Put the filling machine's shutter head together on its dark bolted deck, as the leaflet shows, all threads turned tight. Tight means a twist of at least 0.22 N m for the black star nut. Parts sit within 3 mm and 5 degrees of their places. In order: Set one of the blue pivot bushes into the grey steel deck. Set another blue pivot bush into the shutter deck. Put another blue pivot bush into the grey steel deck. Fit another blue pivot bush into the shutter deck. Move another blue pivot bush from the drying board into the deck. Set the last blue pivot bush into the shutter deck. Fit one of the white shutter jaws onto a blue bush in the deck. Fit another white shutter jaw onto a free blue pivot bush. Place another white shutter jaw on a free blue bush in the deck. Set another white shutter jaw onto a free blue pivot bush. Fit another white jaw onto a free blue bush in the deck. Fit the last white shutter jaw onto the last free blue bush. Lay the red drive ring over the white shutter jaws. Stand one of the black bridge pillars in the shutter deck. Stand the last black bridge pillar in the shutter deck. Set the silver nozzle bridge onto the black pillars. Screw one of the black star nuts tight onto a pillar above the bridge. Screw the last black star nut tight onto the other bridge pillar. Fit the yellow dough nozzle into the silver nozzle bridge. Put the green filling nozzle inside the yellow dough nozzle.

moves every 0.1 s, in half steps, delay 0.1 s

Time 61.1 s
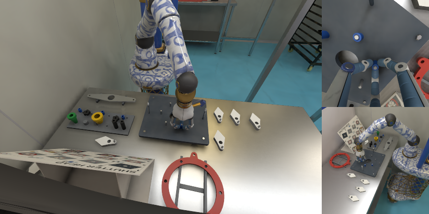C547 R521643353501600501483501401014t500485646i514507646m487507646e498536417

R498484500t500498500
R494470501m498501500
R474458506500506502500t500498500i502502500m498502500
R449452515500514502500t500498500
R423454521497522503500i502502501m498501501
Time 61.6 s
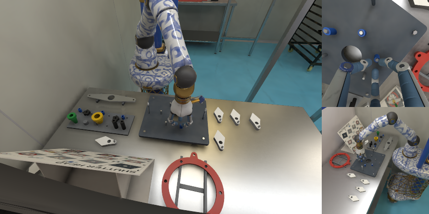C547 R517636354501600500480501402020t500482646i516508646m484509646e496533419

R401460526497526505500m499501501
R393462528497528505500
R391462528497528505500t500499500
R391464528497528505500
R391468528497530505500
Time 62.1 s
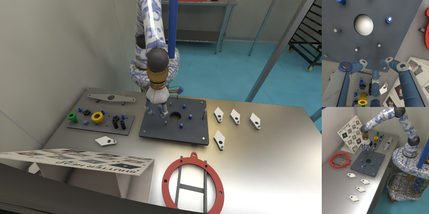C547 R491625361497600497457496410023t500480646i517510647m483510647e487521431

R388480529497530505500
R388496529497530505500
R388510529495530505500
R388518529495530505500
R386520529495530503500
